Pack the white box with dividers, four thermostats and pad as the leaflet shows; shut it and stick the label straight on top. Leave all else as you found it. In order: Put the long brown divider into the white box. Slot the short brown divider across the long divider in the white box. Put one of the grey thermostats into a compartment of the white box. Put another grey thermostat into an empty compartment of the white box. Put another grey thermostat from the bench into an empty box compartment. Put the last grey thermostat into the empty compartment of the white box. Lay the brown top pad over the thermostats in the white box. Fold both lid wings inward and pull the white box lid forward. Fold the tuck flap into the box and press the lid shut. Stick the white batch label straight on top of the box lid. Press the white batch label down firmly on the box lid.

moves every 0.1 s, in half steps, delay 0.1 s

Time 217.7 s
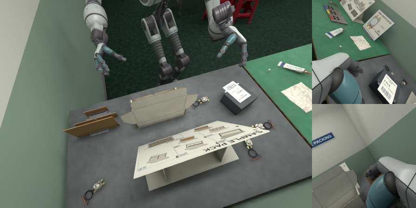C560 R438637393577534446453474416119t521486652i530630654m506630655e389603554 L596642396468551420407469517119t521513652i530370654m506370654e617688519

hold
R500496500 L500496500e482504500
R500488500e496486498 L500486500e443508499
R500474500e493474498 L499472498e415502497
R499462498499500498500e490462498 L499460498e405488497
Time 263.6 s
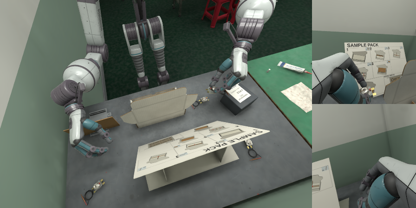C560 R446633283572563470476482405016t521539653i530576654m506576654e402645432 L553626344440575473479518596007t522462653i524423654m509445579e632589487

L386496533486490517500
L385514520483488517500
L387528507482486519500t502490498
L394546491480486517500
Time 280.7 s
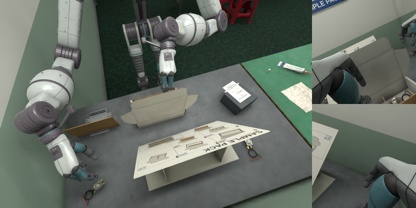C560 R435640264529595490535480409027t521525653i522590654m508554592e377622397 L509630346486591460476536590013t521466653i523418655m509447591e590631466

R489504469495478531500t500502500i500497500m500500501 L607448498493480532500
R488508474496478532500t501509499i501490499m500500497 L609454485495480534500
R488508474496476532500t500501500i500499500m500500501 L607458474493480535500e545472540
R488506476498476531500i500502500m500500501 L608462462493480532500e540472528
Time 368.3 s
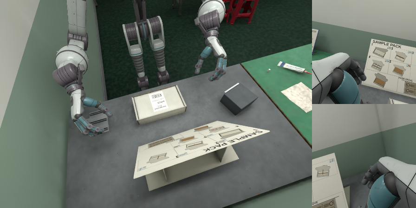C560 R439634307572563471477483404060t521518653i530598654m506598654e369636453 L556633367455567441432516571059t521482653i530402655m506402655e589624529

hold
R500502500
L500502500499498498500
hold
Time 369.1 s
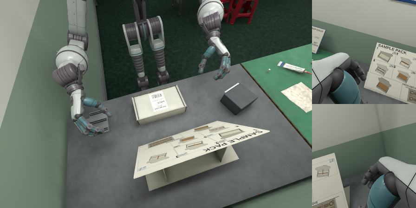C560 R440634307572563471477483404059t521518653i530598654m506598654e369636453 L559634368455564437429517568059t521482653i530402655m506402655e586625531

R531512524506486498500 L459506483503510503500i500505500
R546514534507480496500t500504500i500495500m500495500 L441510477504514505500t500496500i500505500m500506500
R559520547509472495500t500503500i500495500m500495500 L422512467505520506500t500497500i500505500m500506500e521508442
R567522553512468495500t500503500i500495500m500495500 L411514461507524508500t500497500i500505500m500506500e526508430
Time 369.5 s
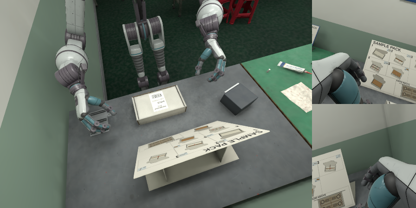C560 R447636313575563482487487402047t521525653i530592655m506592654e363632451 L549635364449564442434514574046t522475653i530408655m506409655e588627523

R573524556513466494500t500503500i500495500m500495500 L405514458507524508500t500497500i500505500m500506500e523510419
R575526556513464494500t500504500i500495500m500495500 L401516459507524508500t500496500i500505500m500506500
R573526556513466494500t500504500i500495500m500495500e481486466 L401516459507526508500t500496500i500505500m500506500
R566524552510468494500t500504500i500495500m500495500e494492468 L401514459505526509500t500496500i500505500m500506500
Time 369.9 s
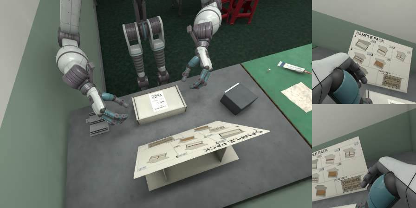C560 R462641325579561505510495401037t521529653i530586655m506586654e357628446 L529638356438563454447508584035t522471653i530415655m506417655e590630507

R555528542509474495500t500504500i500495500m500495500 L401516459505526509500t500496500i500505500m500506500
R540528528507480496500t500504500i500495500m500495500 L401512459505526509500t500496500i500505500m500506500
R523534517506488498500t500504500i500495500m500495500 L405516461507524508500t500495500i500505500m500506500
R512532508t500505500i500495500m500495500 L415520463507522508500t500495500i500505500m500506500
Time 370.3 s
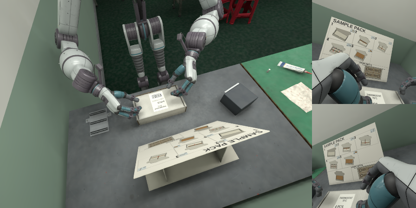C560 R472647334579558521526501403026t522533653i530580655m506580654e358628442 L509641349427561468462502592024t522467653i530421655m506424655e589633489

R503524503t500505500i500495500m500495500 L433524471505518506500t499495500i500505500m500505500
R501518502t500505500i500495500m500495500 L452528481503512503500t499495500i500505500
R500512500t500505500i500495500m500495500 L474528491501506502500t500495500i500506500
Rt500505500i500495500m500495500 L486526496t500495500e499500493
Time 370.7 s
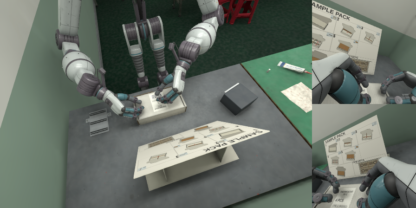C560 R473651334579557522527501404014t522539653i530574655m506573654e359629443 L496646344422559478472499596012t521461653i530427655m506430655e587634480

R500506503t499505500i500497500m500497500 L499520498t500495500e504498499
Rt499505500 L500514500t500499499i500502499m500501499e503500500
Rt500503499i500497499 L500508500t500495499i500504499m500502499e500502503
Rt501509497i500493498m500496499 Lt500499500i500501500m500501500e498500501
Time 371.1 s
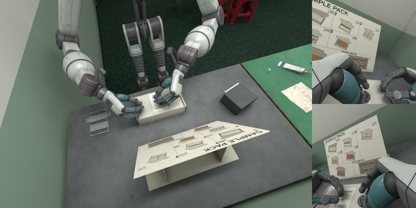C560 R473651334579557522527500404005t521544653i530570655m506571654e359629443 L495649344422559479473498596005t522456653i530431654m506430654e587634480

Rt502514495i500490496m500494498 Lt500496499i500502499m500501499
Rt501512496m500494498 Lt501493498i500504499m500502499
Rt501506498i500497498m500497499 Lt500500501i500498500m500499500
Rt500497501i500501501m500501501 L500502500i500497501
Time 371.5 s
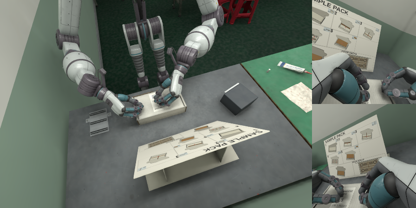C560 R473651334579557522527500404000t522551651i530565653m506566653e359629443 L495650344422559479472498596000t522451652i530434654m506432653e587634480

Rt500495501i500502501m500502501 L500504500t499503501
L500506500
Rt500497502i500503501m499504502 L500508500
L502510499
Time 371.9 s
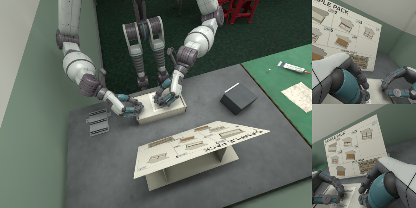C560 R473651334579557522527500404000t522547652i530567654m506567653e359629443 L495650344422559479472498596003t521454653i530431654m506430654e587634480

Rm499504502 L502510499
Rm499505502 L502510499
R500500500 L500500500500500500500m500499501
Rm500505503 L500500500
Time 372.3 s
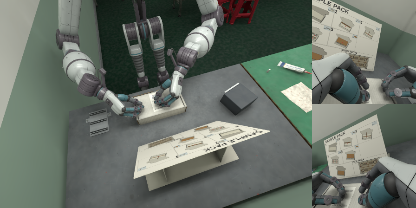C560 R473651335579557522527500404002t521546654i530569655m506568653e359629443 L495651344422559478473499596002t521454653i530431654m506431653e587634480

Rm500505503
R500502497m500505503
hold
Lm500498501
Rm500505502
L500502500
L500504503501502502500
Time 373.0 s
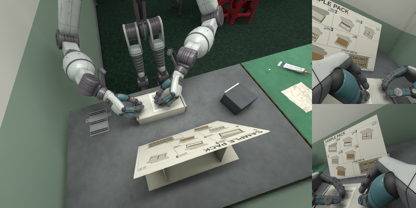C560 R473651335579557522527501404003t521546654i530569655m506570655e359629443 L495651344422559478473499596003t521454653i530431654m506431654e587634480

L498504507m499498501
L496506514
L493506522
L491506526
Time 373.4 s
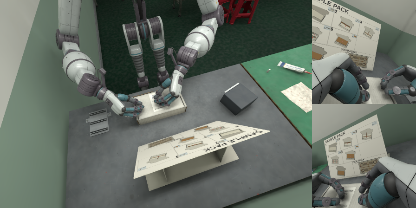C560 R473651335579557522527501404003t521546654i530569655m506570655e359629443 L494651346422558479473499596004t521454653i530431654m506428655e587634482

L491506526m500501500
Rm499503501 L491504526
L491504526m500502500
Rm499502501 L491504526
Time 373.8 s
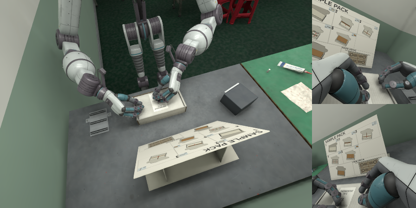C560 R473651335579557522527501404004t521546654i530569655m506571655e359629443 L493651351422558479473499596003t521454653i530431654m506429655e586634487

L493504525
L493504525
L493504522
L493504519m500501499
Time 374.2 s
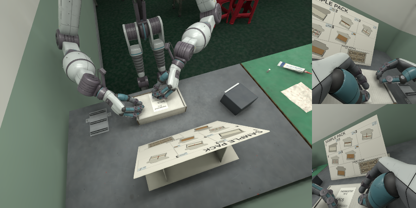C560 R473651335579557522527500404004t521546654i530569655m506571655e359629443 L492651356422558479473499596003t521454653i530431654m506430655e586635491

L493504517
Rm500501501 L495504515
L495504512
L497502508
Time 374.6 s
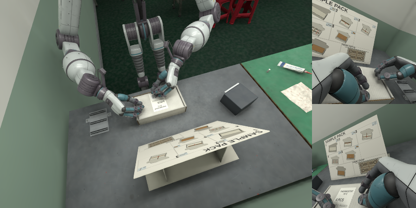C560 R473651335579557522527500404003t521546654i530569655m506570655e359629443 L491651359422558479473498596002t521454653i530431654m506431654e585635494

L498504504
L500504503
Lm500499501
hold
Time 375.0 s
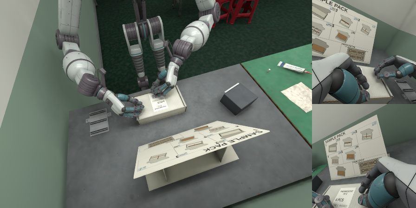C560 R473651335579557522527500404003t521546654i530569655m506570655e359629443 L490651360421558479473498596002t521454653i530431654m506431654e585635495

L500502500
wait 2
R500494500t500499500i500502500m499503501 L500494500t500503500i500497500m500496500
R499486498t500495500i500505500m499507500 L503486500t500506500i500494500m500492500
R491472492499504498500t500492500i500508500m500510500 L511472501497498500500t500509500i500490500m500489500
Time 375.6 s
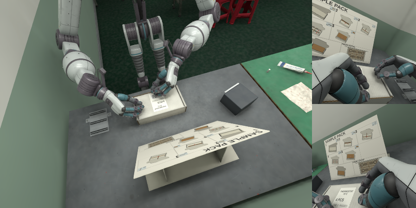C560 R473650335579557522527501404007t521545654i530571655m505573655e359628443 L491650360422558479473498596008t521456653i530428654m506427654e585635494

R481464484497510497500t500489500i500510500m501509499 L527466503497494500500t500511500i500489500m500489500
R464458473495518497500t500489500i500511500m501509500 L550464509497488497500t500512500i500488500m500490500
R449460462493526498500t500488500i500512500m500509500 L571468512496482495500t500512500i500489500m500490500
R433464450490532501500t500488500i500512500m500511500 L590472515493478495500t500512500i500489500m500490500
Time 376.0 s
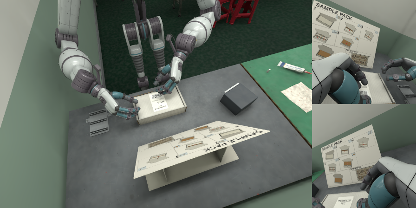C560 R466642329582557511516497401032t521532654i530584655m506585655e357628445 L500643361424559472466501594035t521469653i530415654m506414654e587633500

R423468442488534505500t500488500i500512500m500511500 L602480517493476495500t500511500i500489500m500489500
R417472437487536509500t500489500i500510500m500510500 L611484518493474492500t500510500i500490500m500491500e512478572
R419476437486536512500m500507500 L612484517493474492500i500494500e505480570
R427480444488534510500 L611484515493474492500e497482566
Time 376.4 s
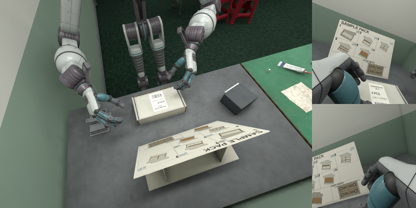C560 R450636316579560487493489401057t521519654i530597655m506597655e360630451 L522639363433561458451507587058t521481653i530403654m506403654e590629514

R437482451489530509500 L611484515493474492500e490486564
R454490466494522508500 L609484516494472490500e486488557
R470498478497516505500 L607486516495472491500e482492553
L597484511495476491500e481494543
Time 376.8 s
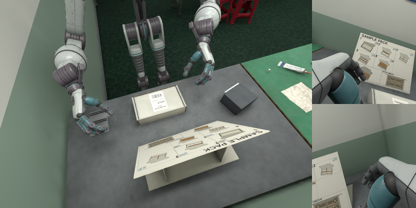C560 R440634308573563472478483404060t521518654i530598655m506599655e367635453 L544636366445562444437513576060t521482653i530402654m506402654e588626526

R496500495 L583488510496480493500
L560492509498484494500
L538498507499490496500
L517498501499494498500
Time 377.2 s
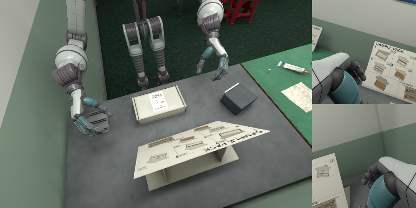C560 R439634307572563471476483404060t521518654i530598655m506599655e368635453 L558634368454563438430517569060t521482653i530402654m506402654e586625531

hold
R500500500
hold
L500500500
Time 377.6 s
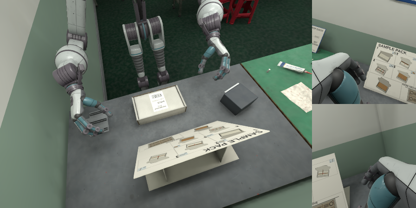C560 R439634307572563471476483404060t521518654i530598655m506599655e368635453 L558634367455563437429517568060t521482653i530402654m506402654e585625531

hold
hold
hold
hold
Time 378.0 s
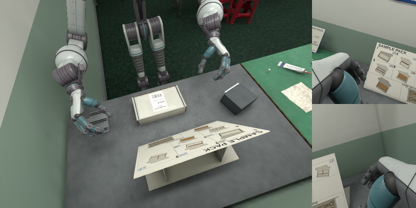C560 R439634307572563471476483404060t521518654i530598655m506599655e368635453 L558634367455563437429517568060t521482653i530402654m506402654e585625531

hold
hold
hold
hold
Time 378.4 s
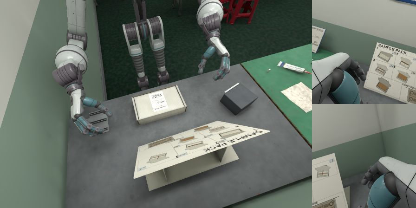C560 R439634307572563471476483404060t521518654i530598655m506599655e368635453 L558634367455563437429517568060t521482653i530402654m506402654e585625531

done
